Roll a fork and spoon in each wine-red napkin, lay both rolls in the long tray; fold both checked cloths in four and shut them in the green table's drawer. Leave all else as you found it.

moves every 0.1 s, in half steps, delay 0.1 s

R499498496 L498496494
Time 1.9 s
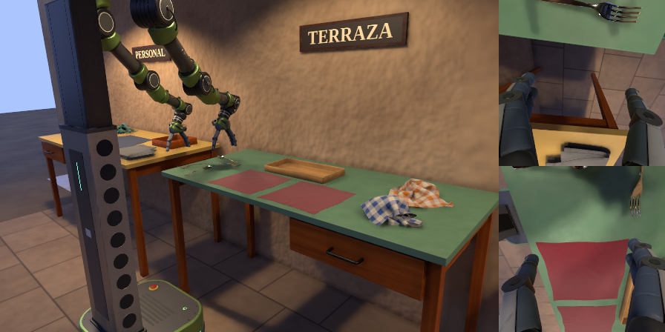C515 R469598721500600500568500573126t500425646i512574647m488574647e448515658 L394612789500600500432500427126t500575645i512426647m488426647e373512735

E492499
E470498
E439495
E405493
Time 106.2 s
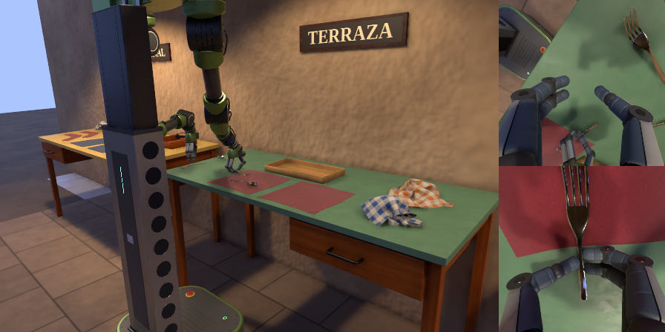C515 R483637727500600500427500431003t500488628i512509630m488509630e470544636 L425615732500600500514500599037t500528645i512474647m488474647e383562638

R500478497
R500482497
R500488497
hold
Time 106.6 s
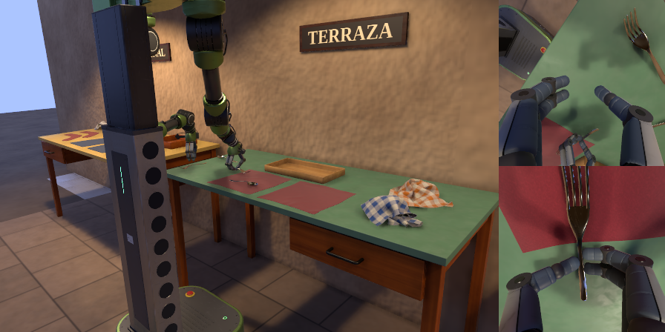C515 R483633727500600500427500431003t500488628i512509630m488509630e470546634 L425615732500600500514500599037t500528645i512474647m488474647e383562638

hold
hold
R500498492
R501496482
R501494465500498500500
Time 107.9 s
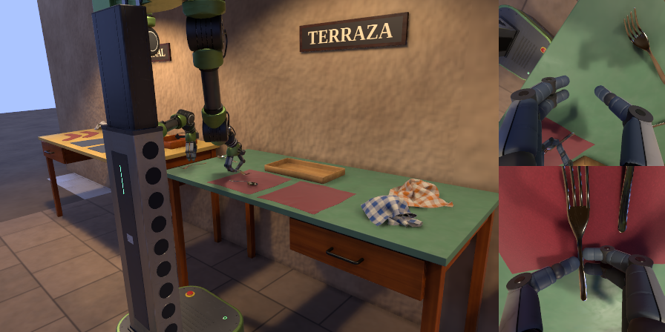C515 R483631707500600500429501430003t500488628i512509630m488509630e471559610 L425615732501600500514500599037t500528645i512474647m488474647e383562638

R493502414
R493504417500498500500
R494506421500496500500
R494510432
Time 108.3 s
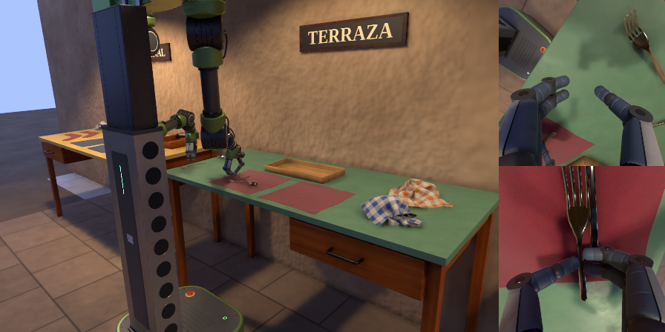C515 R482631693500600500430500429003t500488628i512509630m488509630e471563595 L425615732500600500514500599037t500528645i512474647m488474647e383562638

R496514445
R494518463
R497518477
R499514490
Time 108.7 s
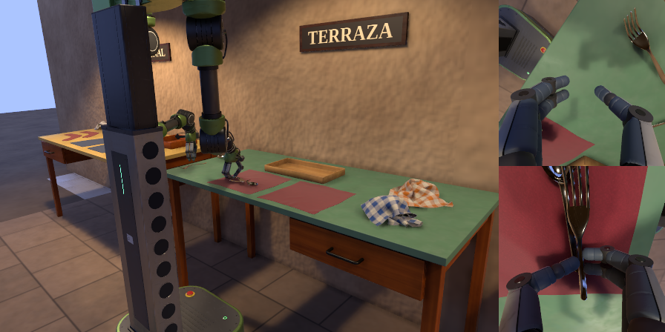C515 R481633684500600500431500428003t500488628i512509630m488509630e471564586 L425615732500600500514500599037t500528645i512474647m488474647e384562638

R500510494
R500506497
hold
hold
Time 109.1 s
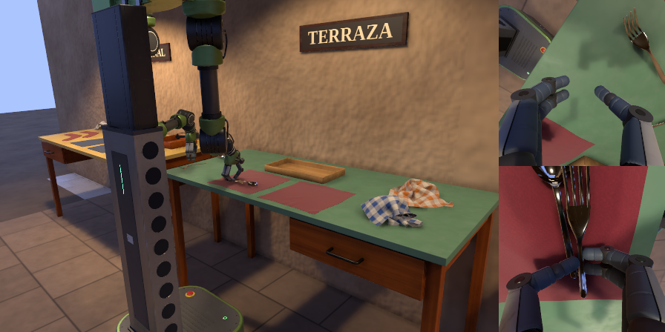C515 R481635683500600500431500428003t500488628i512509630m488509630e471564585 L425615732500600500514500599037t500528645i512474647m488474647e384562638

hold
Rt500503499i500497499m500498499
Rt500501500i500499500m500499500
Rt500499500i500501500m500501500
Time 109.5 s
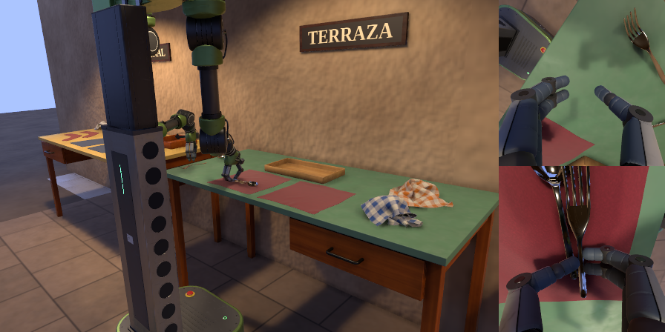C515 R481635683500600500431500428004t500488628i512509630m488509630e471564585 L425615732500600500514500599037t500528645i512474647m488474647e384562638

Rt500498500i500502500m500502500
Rt500497499i500503499m500504499
Rt500496500i500504500m500505500
Rt500495500i500507500m500507500
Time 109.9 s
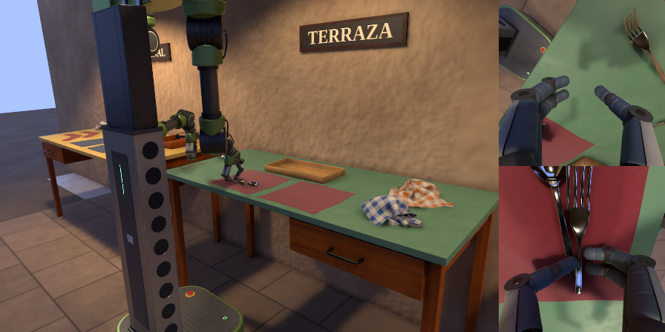C515 R481635683500600500431500428009t500485628i512512630m488512630e471564585 L425615732500600500514500599037t500528645i512474647m488474647e384562638

Rt500496501
hold
hold
hold
Rm500501500
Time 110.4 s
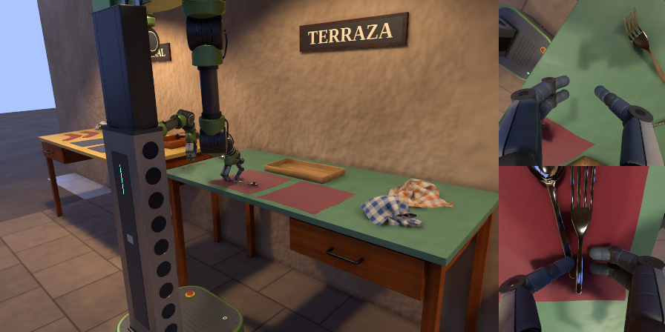C515 R481635683500600500431500428020t500481629i512518630m488518630e471564585 L425615732500600500514500599037t500528645i512474647m488474647e384562638

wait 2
R499490499
R500478497
R500462494
R503452489
R507450479
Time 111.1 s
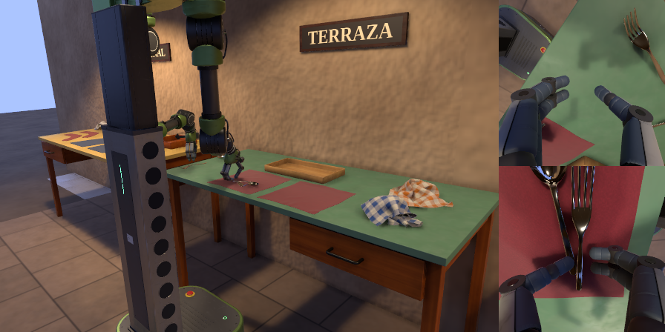C515 R481633683500600500431500428020t500481629i512518630m488519630e471564585 L425615732500600500514500599037t500528645i512474647m488474647e384562638

R511454469
R513464465500502500500
R513474467
R507484479
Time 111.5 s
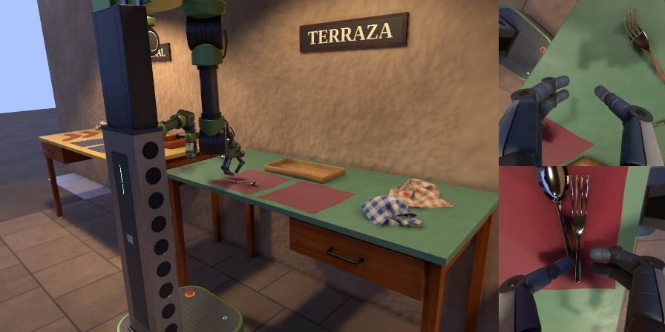C515 R483625679500600500431500428020t500481629i512518630m488519630e471564580 L425615732500600500514500599037t500528645i512474647m488474647e384562638

hold
hold
hold
hold
hold
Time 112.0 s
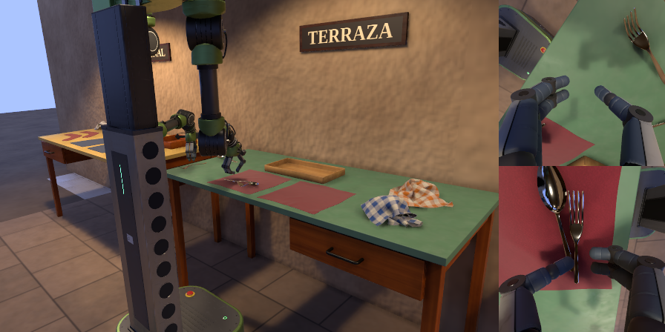C515 R484623676500600500430500428020t500481629i512518630m488519630e471564578 L425615732500600500514500599037t500528645i512474647m488474647e384562638

Rt500497503i500503503m500502503
Rt500485512i500514511m500514511
Rt500465517i500534517m500534517
Rt500454513i500542514m500542514
Rt500461504i500537505m500536505
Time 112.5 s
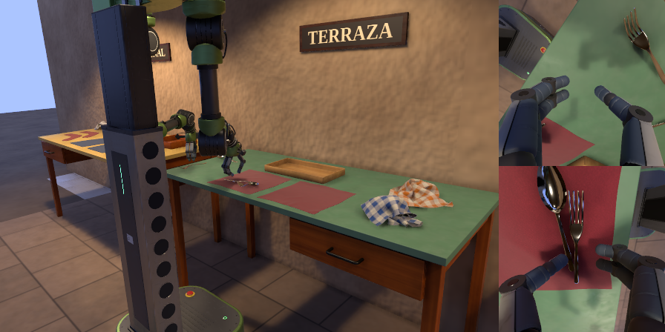C515 R484623676500600500430500428051t500465641i512533642m488533642e471564578 L425615732500600500514500599037t500528645i512474647m488474647e384562638

Rt500478499
Rt500490498i500513498m500513498
hold
hold
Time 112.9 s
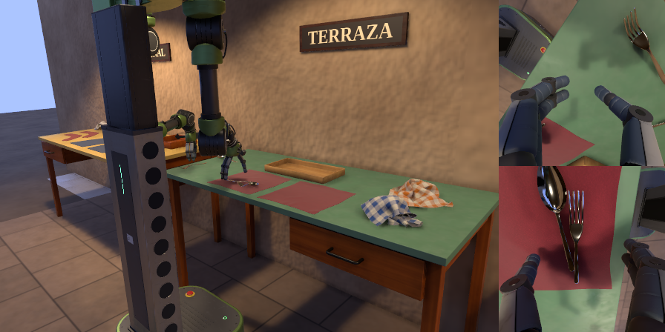C515 R484623676500600500430500428126t500426646i512570647m488570647e471564578 L425615732500600500514500599037t500528645i512474647m488474647e384562638

R501498496t500509500i500491500m500490500 L501500496t500499500i500501500m500502500
R503498494t500512500i500488500m500488500 L504500493500502500500t500496499i500504499m500504499
R504498490t500512500i500489500m500489500 L508500486500506500500t500499500i500501500m500501500
R506498486t500511499i500490499m500490499 L513502479500508500500t500496499i500504499m500503499
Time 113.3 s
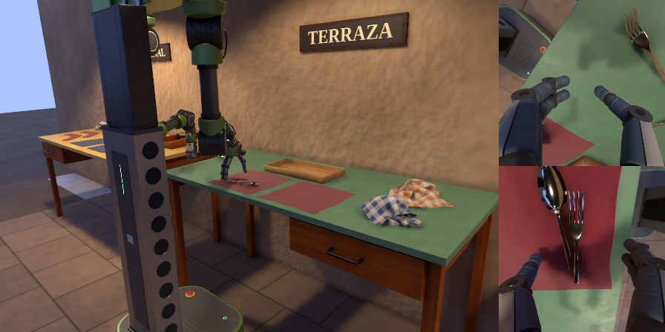C515 R484623676500600500430500428115t500433646i512565647m488565647e471564577 L426615732500600500514500599034t500526645i512475646m488475647e383562638

R507498482t500511500i500490500m500489500 L518502473500510500500t500500501i500501500m500501500
R508498477t500512500i500490500m500489500 L523504469500512500500t500497499i500503499m500503499
R510498476t500512500i500489500m500489500 L524504465500514500500t500501501i500499501m500499501
R510498476t500512500i500489500m500489500 L524504465500514500500
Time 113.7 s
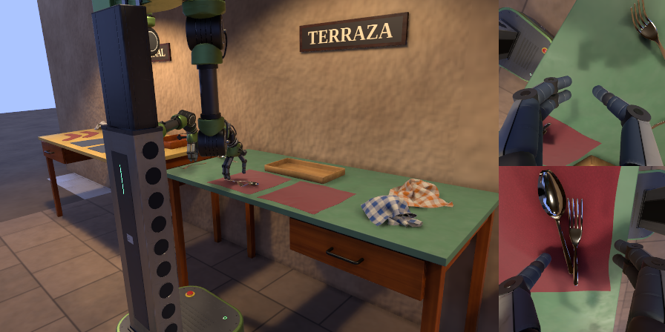C515 R485623674500600500430500428089t500446646i512553647m488552647e471564575 L428615728500600500519500598030t500524645i512477646m488477646e381562637

R510498476500502500500t500512500i500489500m500489500 L524504465500514500500
R510498476t500512500i500489500m500488500 L525504466500514500500
R510498476t500512500i500488500m500488500 L525504466500514500500
R510498476t500512500i500488500m500488500 L524504465500512500500
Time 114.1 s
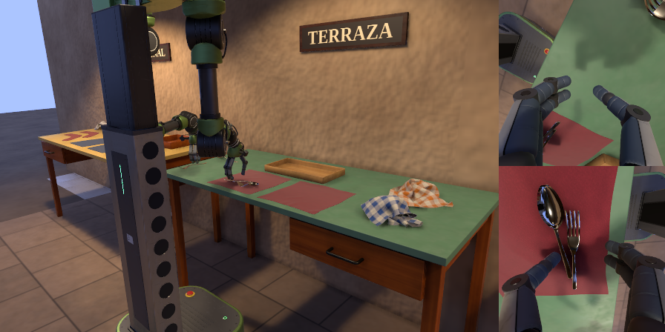C515 R487623670500600500430500429061t500461646i512540647m488539647e471564572 L432616723500600500527500596032t500525646i512476647m488476647e378561635

R511496477t500507500i500488500m500489500 L524504465500512500500
R510498476t500505500i500494500m500494500 L524504465501514499500
R510498476t500504500i500494500m500495500 L525504466501514499500
R510498476501502499500t500505499i500497499m500497499 L524506465499514499500
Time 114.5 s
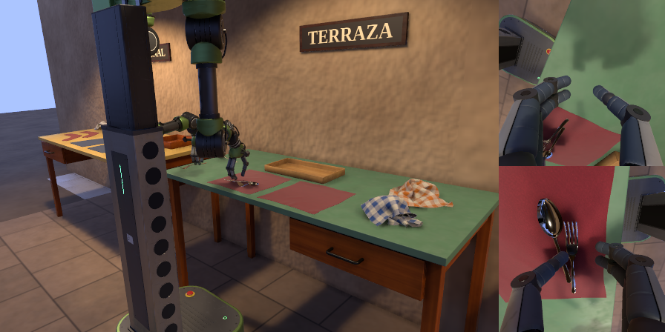C515 R489623667500600500430500429037t500472646i512527647m488526647e470564568 L436617718500600500534500594032t500525646i512476647m488476647e375560635

R510498476t500501500i500499500m500499500 L524506465499514499500
R510498476t500501500i500499500m500499500 L524506465499514499500
R510498476 L525504466500514500500
R510498476 L525504466500512500500
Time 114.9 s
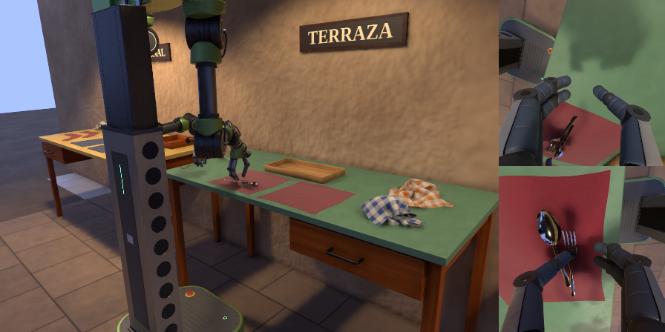C515 R490623663500600500429500430032t500475645i512525647m488524647e470563565 L440618712500600500542500591032t500525646i512476647m488476647e372560635

R510498476 L527504465500512500500
R511498477t500499500 L525504466500514500500
R511498477 L525504466500514500500
R510498476500502500500 L525504466500514500500
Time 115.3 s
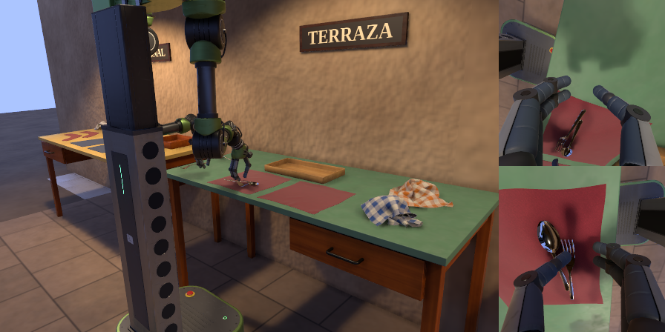C515 R492622659500600500429500430031t500476645i512524647m488524647e469563561 L445619707500600500548500588032t500525646i512476647m488476647e369559637

R510498476 L524506465499514499500
R510498476 L524506465499514499500
R510498476 L524506465499514499500
R510498476 L525504466500514500500
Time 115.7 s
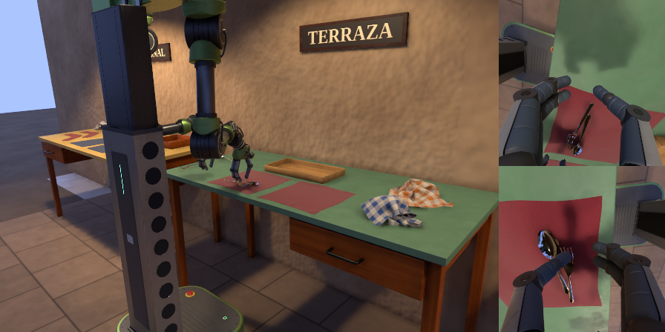C515 R494622656500600500428500430032t500475645i512524647m488524647e468562558 L449620701500600500555500584032t500525646i512476647m488476647e367559640

R510498479 L525504466500512500500
R510498479 L525504466500512500500
R510498476 L525504466500514500500
R510498476500502500500 L525504466500514500500
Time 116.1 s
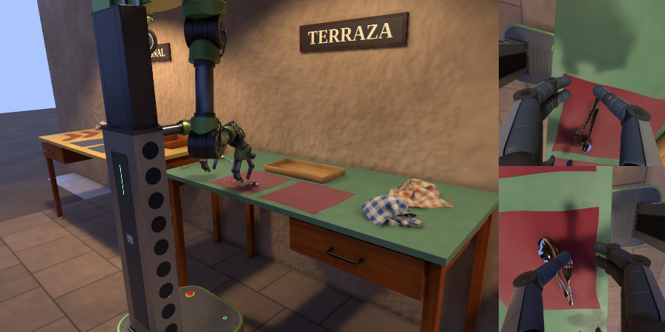C515 R496622652500600500428500430032t500475645i512524647m488524647e466562555 L453621696500600500561500579032t500525646i512476647m488476647e366560643

R510498479 L523504469500512500500
R508500483 L520504472499510499500
R506500486 L516502479499508499500
R503500489 L510502484
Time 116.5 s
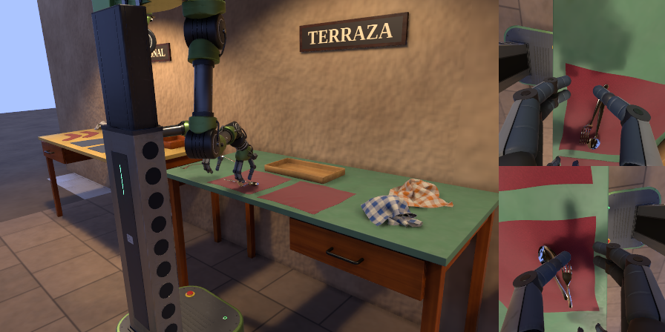C515 R497622649500600500428500431032t500475645i512524647m488524647e465561553 L457621691500600500566500575032t500525646i512476647m488476647e366560645

L506500492500504500500
hold
hold
R500498500
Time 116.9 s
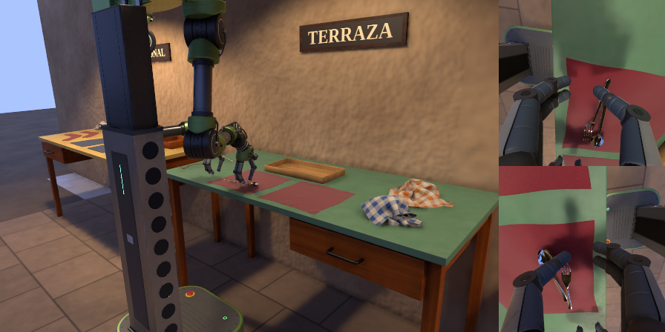C515 R498622647500600500428500431032t500475645i512524647m488524647e464560552 L458622689500600500568500573032t500525646i512476647m488476647e366560646

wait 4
L497500500
R499500501
hold
hold
R499500499
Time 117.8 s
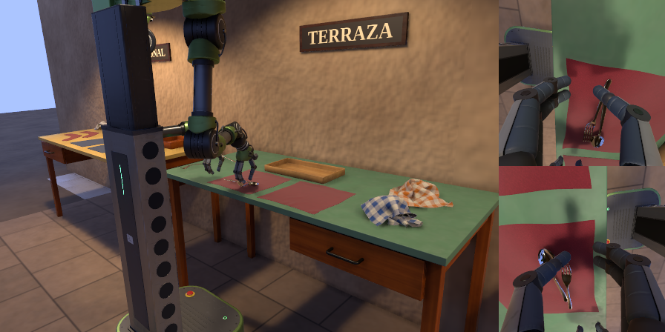C515 R498622648500600500428500431032t500475645i512524647m488524647e464561552 L458622689500600500569500573032t500525646i512476647m488476647e366560646

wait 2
R501506499 L500506500
R503512497 L499514501
R507524496500502500500 L499524501
R508534494 L497534503
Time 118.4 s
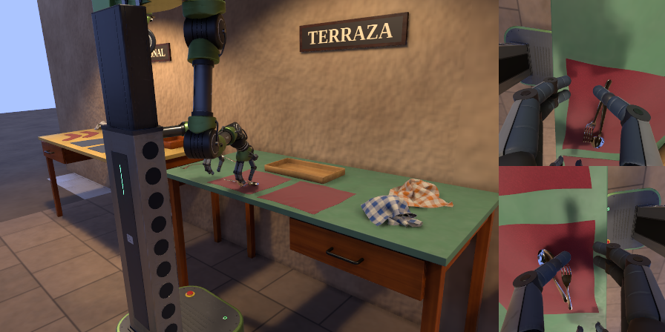C515 R498623648500600500428500431032t500475645i512524647m488524647e464560552 L458623689500600500569500573032t500525646i512476647m488476647e366560646

R511540494 L499538504
R510540496500502500500 L499538504
R507534496 L497534503
R504528496 L499528501
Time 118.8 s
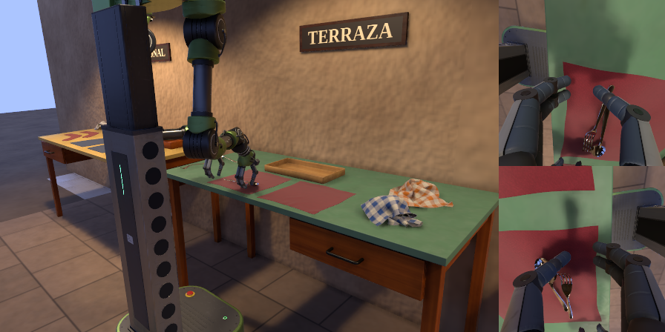C515 R500628647500600500427500431032t500475645i512524647m488524647e464561553 L458628690500600500568500573032t500525646i512476647m488476647e367560646

R501522499 L499522501
R501518499 L500518500
R500514500 L499514499
R499510499 L499510499
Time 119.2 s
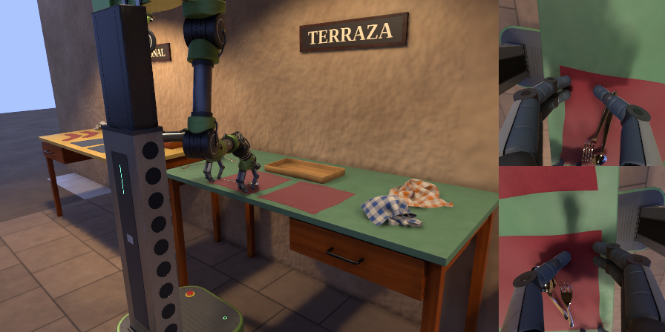C515 R500633647500600500427500432032t500475645i512524647m488524647e464561553 L458633690500600500568500573032t500525646i512476647m488476647e367560646

L499506499
R499504499
Rm500501500
hold
